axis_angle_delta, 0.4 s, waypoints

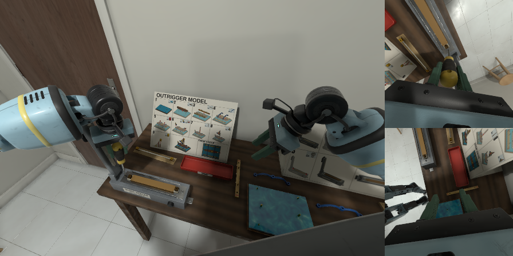R 390 -276 270, 22 41 -89, 89 -46 0, 50. L 498 173 227, 6 14 -99, -38 92 11, 33. Base. Head -10 41. Camera 107 -16 642, 74 -14 -66, -18 -98 0

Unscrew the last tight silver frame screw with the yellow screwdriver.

right position: 0.0 0.0 0.0
left position: -0.1 0.3 -0.2; rotation: -0.06 -0.15 0.99 52.0; gripper: 0.0
base: 0.0 0.0 0.0
head: -0.1 -0.1
